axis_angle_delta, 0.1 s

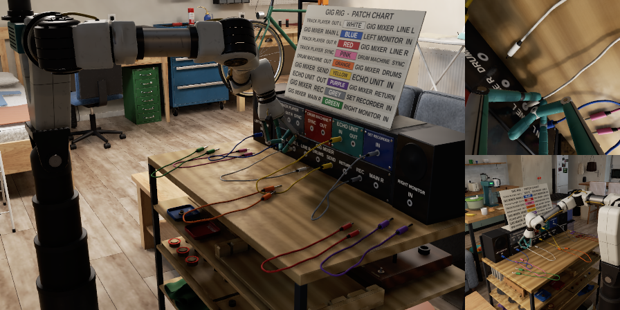R 718 -41 18, 30 0 -95, -39 91 -12, 28, tips 0 -10 174, -38 -22 123, -5 6 172. Base. Camera -212 -1421 569, 45 84 -31, 88 -48 -2

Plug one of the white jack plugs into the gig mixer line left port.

position: 0.1 0.0 0.0; rotation: -0.02 -1.00 0.01 1.2; gripper: 2.4; thumb: 0.0 0.2 0.0; index: 0.0 0.0 0.0; middle: 0.1 -0.5 -0.1
base: 0.0 0.0 0.0
